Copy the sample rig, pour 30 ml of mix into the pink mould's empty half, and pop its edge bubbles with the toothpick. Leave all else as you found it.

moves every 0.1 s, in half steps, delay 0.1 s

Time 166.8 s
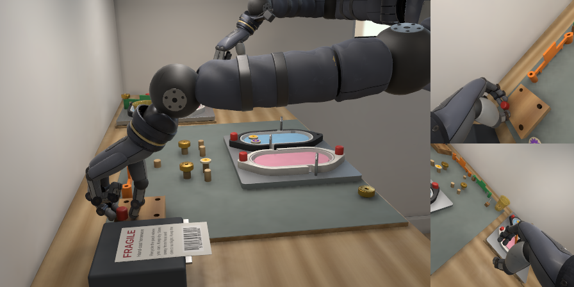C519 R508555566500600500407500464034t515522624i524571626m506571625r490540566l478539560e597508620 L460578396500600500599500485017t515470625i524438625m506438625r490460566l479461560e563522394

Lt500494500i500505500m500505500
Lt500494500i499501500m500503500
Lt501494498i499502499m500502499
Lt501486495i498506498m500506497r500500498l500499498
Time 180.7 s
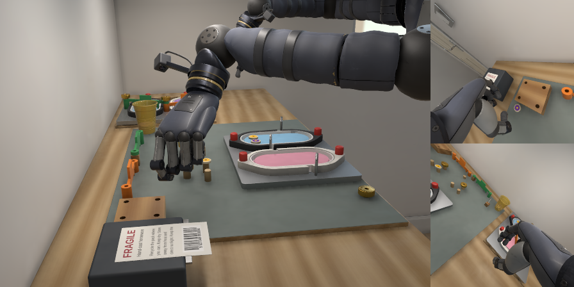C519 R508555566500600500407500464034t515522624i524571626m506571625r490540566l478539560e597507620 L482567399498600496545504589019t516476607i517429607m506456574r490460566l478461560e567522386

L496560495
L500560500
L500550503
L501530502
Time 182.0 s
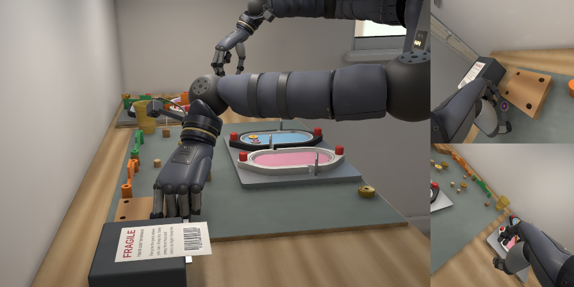C519 R508555566500600500407500464034t515522624i524571626m506571625r490540566l478539560e597507620 L481587397498600496540504591019t516476607i517429607m506456574r490460566l478461560e567531391

hold
hold
hold
L500500500
L500502500
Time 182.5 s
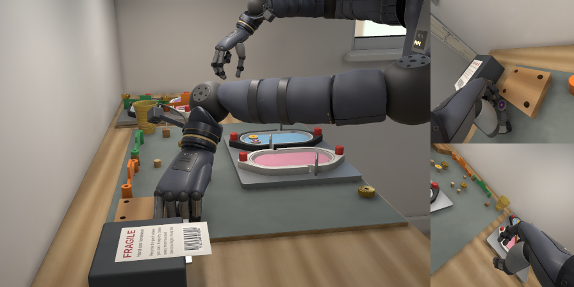C519 R508555566500600500407500464034t515522624i524571626m506571625r490540566l478539560e597507620 L481589397498600496540504591019t516476607i517429607m506456574r490460566l478461560e567532391

L500504500
L500506500
Lt501495500i500505500
hold
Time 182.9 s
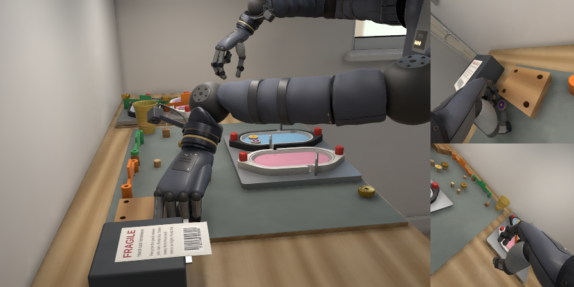C519 R508555566500600500407500464034t515522624i524571626m506571625r490540566l478539560e597507620 L481590397498600496540504591018t516476606i517429607m506456574r490460566l478461560e567532392

Li500505500
Li500505500
Li500505500
Lt501497500i500505500
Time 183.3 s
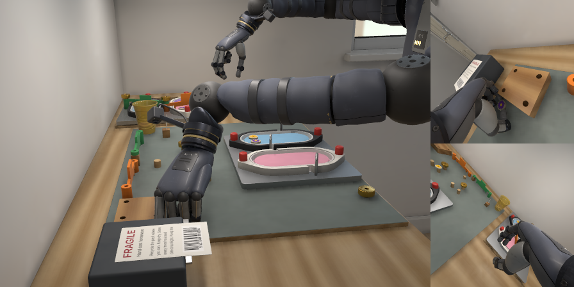C519 R508555566500600500407500464034t515522624i524571626m506571625r490540566l478539560e597507620 L481590398498600496541504591012t516473606i517435608m506457574r490460566l478461560e567532392

Lt501496500i501505500
Lt501500500i500501500
Lt501497499i501503498m500500499r500500499l501500498
Lm500500497r500500497l501500497
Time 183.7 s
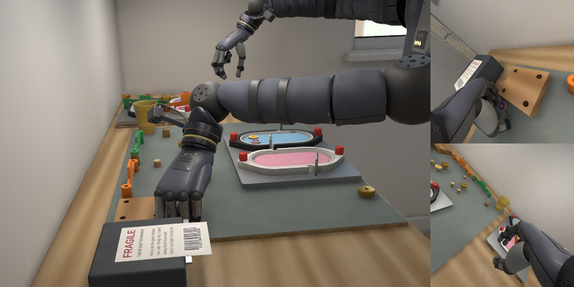C519 R508555566500600500407500464034t515522624i524571626m506571625r490540566l478539560e597507620 L481589398498600496541504591010t517473607i518438609m506457574r490460566l478461560e567532392

L500506497t501496499i501504498
Lt500497499m500500497r500500497l500500497
Lt500498499m500500497r500500497
hold
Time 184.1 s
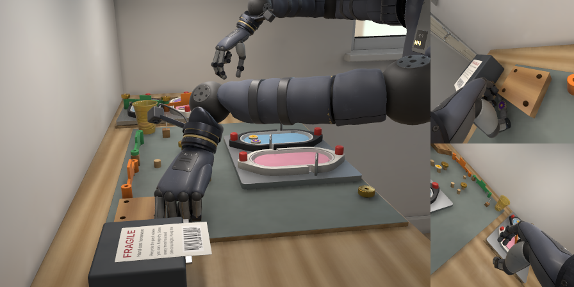C519 R508555566500600500407500464034t515522624i524571626m506571625r490540566l478539560e597507620 L481590398498600496541504591010t517471607i518437608m506456571r490460563l479461557e567532392

Lm500500497r500499498l500499498
L499490496
L499460496
L500428500
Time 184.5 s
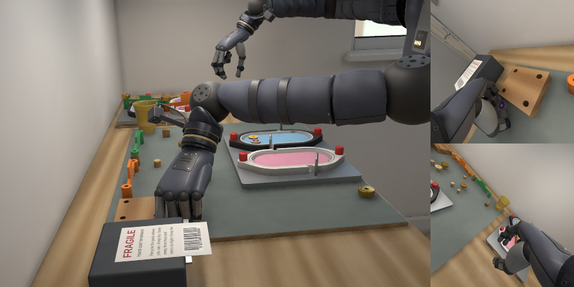C519 R508555566500600500407500464034t515522624i524571626m506571625r490540566l478539560e597507620 L481589397498600496540504591010t517471607i518437608m506456567r490459560l479460554e567532391

L504412505
L510420515500506500500
L523448533500518500500e511476472
L537474555502532499500r500499499
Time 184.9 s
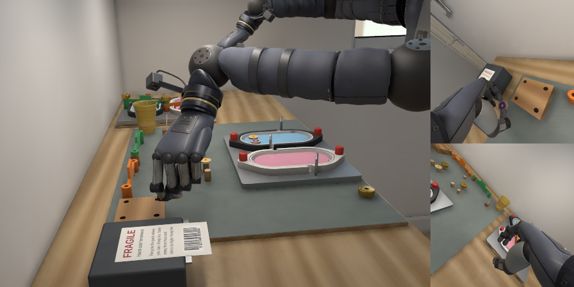C519 R508555566500600500407500464034t515522624i524571626m506571625r490540566l478539560e597507620 L482573399498600496542505591009t517471607i518437608m506456567r490459560l479460554e567526388

L553490573500542497500
L562498587500546497500
L563500591502548499500
L564502593503550497500
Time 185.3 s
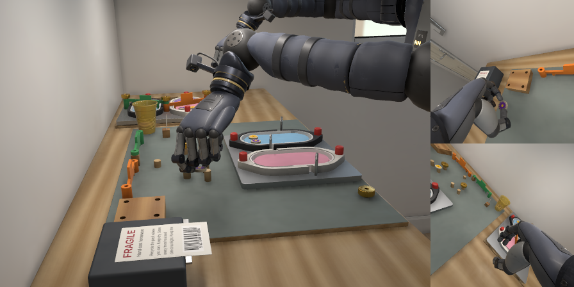C519 R508555566500600500407500464034t515522624i524571626m506571625r490540566l478539560e597507620 L492569413498600496566504575009t517471607i518437608m506456567r490458559l479460554e571526381

L564502593502550496500e511502488
L563502591502550496500e506500492
L561500592503550497500e502502499
L564502593503548497500
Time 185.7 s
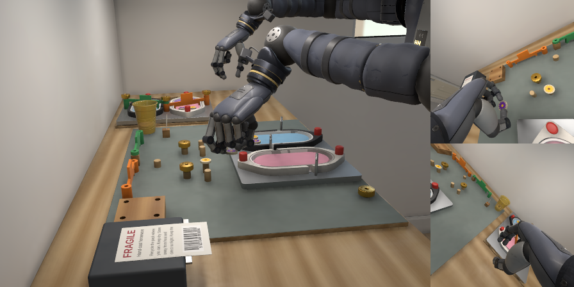C519 R508555566500600500407500464034t515522624i524571626m506571625r490540566l478539560e597507620 L506569433498600498589503546009t517471607i518437608m506456567r490458559l479460554e574527378

L563500591500548497500
L554506580500544497500
L542512564502536499500
L528524542502524499500
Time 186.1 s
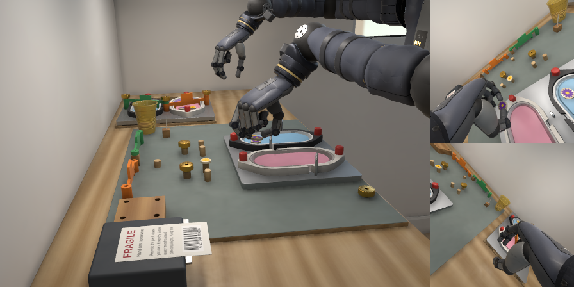C519 R508555566500600500407500464034t515522624i524571626m506571625r490540566l478539560e597507620 L519570452499600499599501513009t517471607i518437608m506456567r490458559l479460554e573528380

L513538518
L504538505e504514502
hold
hold
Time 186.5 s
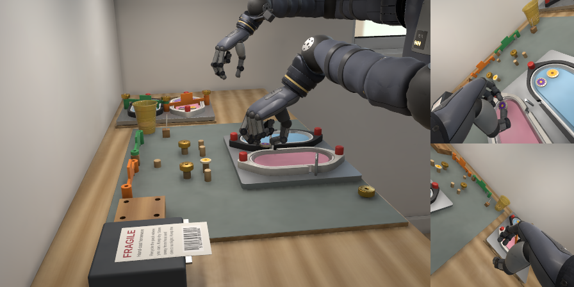C519 R508555566500600500407500464034t515522624i524571626m506571625r490540566l478539560e597507620 L523576458500600499600500502009t517471607i518437608m506456567r490458559l479460554e573532382

L502500499
hold
hold
hold
L500516500
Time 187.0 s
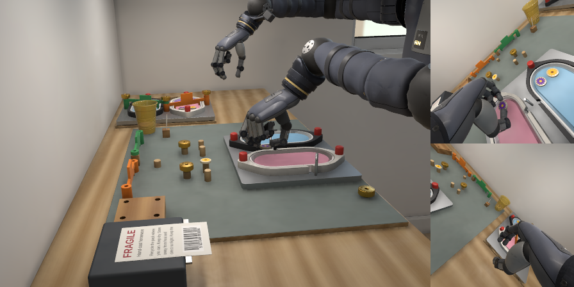C519 R508555566500600500407500464034t515522624i524571626m506571625r490540566l478539560e597507620 L523577458500600499600500502009t517471607i518437608m506456567r490458559l479460554e573532381

L500530500
L500532500
L500522500
L501512502
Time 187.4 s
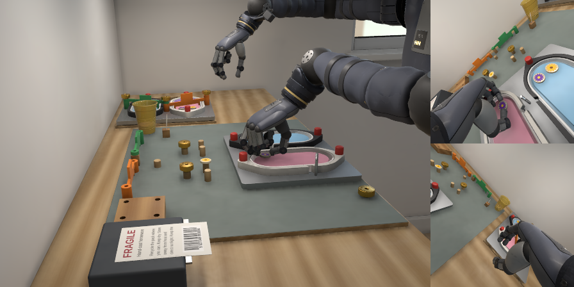C519 R508555566500600500407500464034t515522624i524571626m506571625r490540566l478539560e597507620 L523582458500600499600500502009t517471607i518437608m506456567r490458559l479460554e574534382

hold
L500504500502500499500
hold
hold
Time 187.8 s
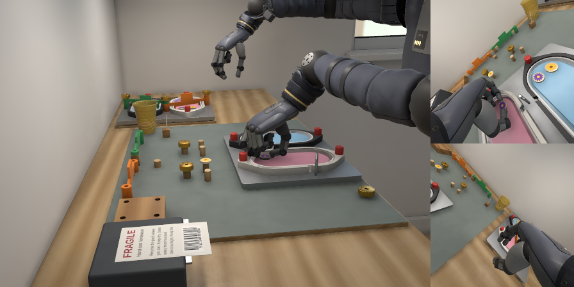C519 R508555566500600500407500464034t515522624i524571626m506571625r490540566l478539560e597507620 L523583458500600500600500502009t517471607i518438608m506456567r490458559l479460554e574535382

Li500504499
L500506497t500499500i500501500
Lt500501500i500499500
Lt500503500i500498500
L499504498t500504500i500497500
